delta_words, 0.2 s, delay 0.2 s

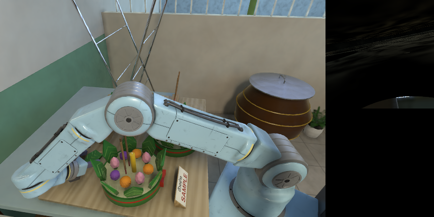R -233 522 433, 49 53 70, -81 -2 58, 61. Base. Camera 547, 0 56 83, 100 -1 0

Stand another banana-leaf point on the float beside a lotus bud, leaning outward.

R down 4 away 4 tipaway 0 close 23 B500500500
